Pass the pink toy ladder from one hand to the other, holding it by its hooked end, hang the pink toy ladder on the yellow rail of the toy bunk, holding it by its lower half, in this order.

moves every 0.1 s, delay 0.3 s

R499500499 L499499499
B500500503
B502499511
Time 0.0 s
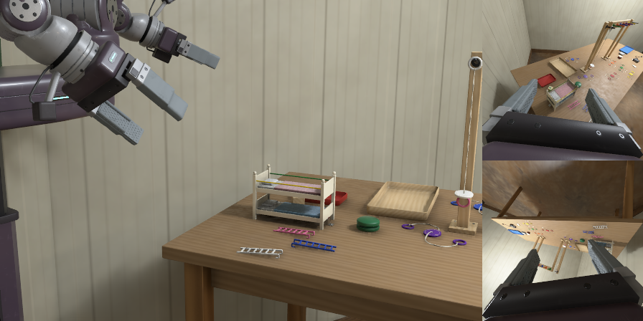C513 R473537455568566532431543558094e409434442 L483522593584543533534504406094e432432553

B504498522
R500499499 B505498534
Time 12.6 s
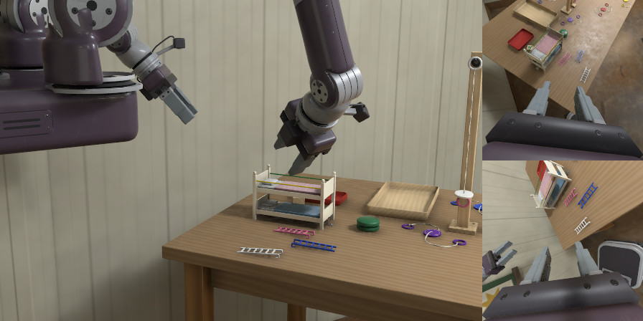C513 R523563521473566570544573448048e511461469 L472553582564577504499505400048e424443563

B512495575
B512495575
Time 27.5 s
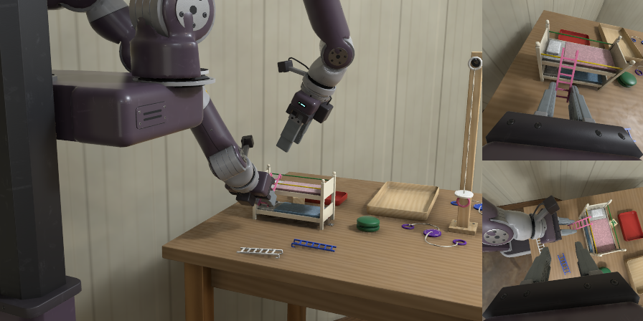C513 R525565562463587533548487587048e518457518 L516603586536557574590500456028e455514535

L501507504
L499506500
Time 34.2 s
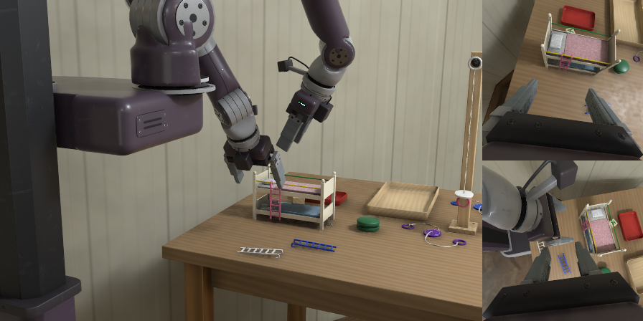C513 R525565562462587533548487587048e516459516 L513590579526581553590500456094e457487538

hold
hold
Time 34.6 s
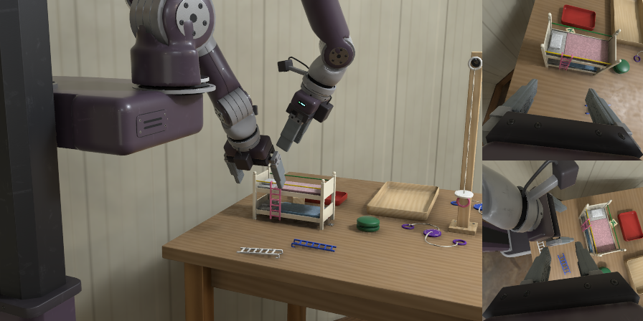C513 R525565562462587533548487587048e516459516 L513590579525581553590500457094e457487538

hold
hold
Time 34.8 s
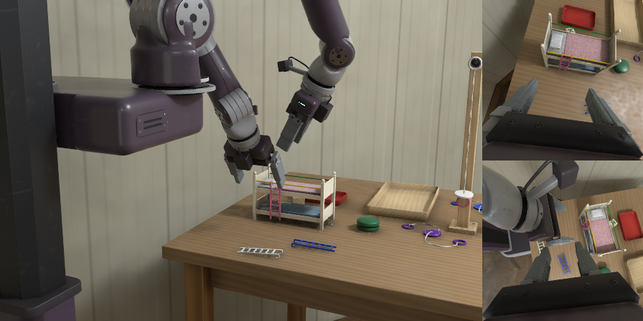C513 R525565562462587533548487587048e516459516 L513590579526581553590500457094e457487538

hold
hold
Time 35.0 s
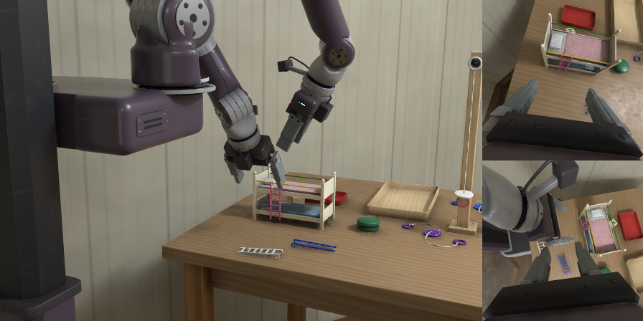C513 R525565562462587533548487587048e516459516 L513590579526581553590500457094e457487538

hold
hold
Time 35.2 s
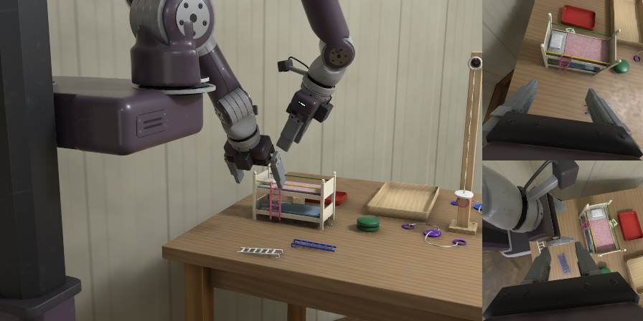C513 R525565562462587533548487587048e516459516 L513590579526581553590500457094e457487538

done
